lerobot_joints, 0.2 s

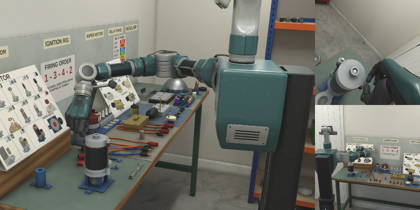R joints 85 50 -90 85 120 -68 -65, 547 -151 179, 0 -1 -100, -4 100 -1, 0, tips 18 34 106, 19 55 108, 6 44 67, -10 40 59, -21 39 53. Torso joints 780. Base. Camera 158 1017 656, 11 -95 -28, -99 -13 4
{"j1.pos": 85.1, "j2.pos": 50.4, "j3.pos": -90.1, "j4.pos": 85.1, "j5.pos": 120.0, "j6.pos": -68.2, "j7.pos": -65.4, "grip.pos": 0, "thumb_x.pos": 18.4, "thumb_y.pos": 34.4, "thumb_z.pos": 105.9, "index_x.pos": 18.6, "index_y.pos": 54.6, "index_z.pos": 108.3, "middle_x.pos": 6.5, "middle_y.pos": 43.8, "middle_z.pos": 67.0, "ring_x.pos": -9.9, "ring_y.pos": 40.2, "ring_z.pos": 59.4, "little_x.pos": -21.1, "little_y.pos": 39.4, "little_z.pos": 53.5, "t1.pos": 779.9, "forward.pos": 0.0, "left.pos": 0.0, "turn_left.pos": 0.0}

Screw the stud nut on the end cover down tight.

{"j1.pos": 86.6, "j2.pos": 56.8, "j3.pos": -93.2, "j4.pos": 96.6, "j5.pos": 107.5, "j6.pos": -52.3, "j7.pos": -35.0, "grip.pos": 0, "thumb_x.pos": 18.8, "thumb_y.pos": 44.0, "thumb_z.pos": 100.9, "index_x.pos": 21.7, "index_y.pos": 42.9, "index_z.pos": 101.1, "middle_x.pos": 6.4, "middle_y.pos": 43.7, "middle_z.pos": 65.9, "ring_x.pos": -9.9, "ring_y.pos": 41.3, "ring_z.pos": 57.2, "little_x.pos": -20.7, "little_y.pos": 39.6, "little_z.pos": 52.6, "t1.pos": 779.7, "forward.pos": 0.0, "left.pos": 0.1, "turn_left.pos": 0.0}
